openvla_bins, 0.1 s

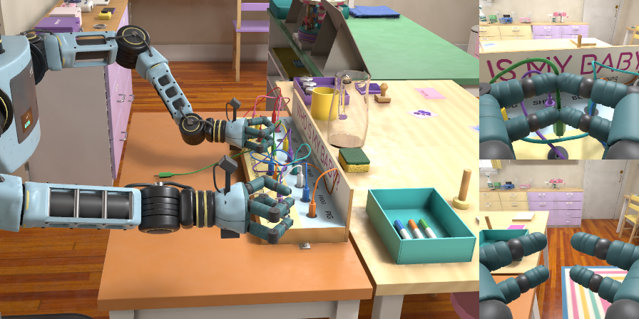R 92 76 959, 100 -2 9, 9 42 -90, 19, tips 19 -18 109, 19 18 109, -19 18 109, -19 -18 109. L 98 -62 1511, 99 7 -9, -11 41 -90, 0, tips 19 5 109, 19 -8 109, -19 -7 108, -19 8 108. Base. Camera 696, 2 -91 -42

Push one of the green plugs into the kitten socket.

128 128 128 128 128 128 43 128 128 128 128 128 128 128 128 128 128 128 128 124 128 130 128 128 128 0 128 128 128 128 128 128 128 128 128 128 128 128 128 128 128
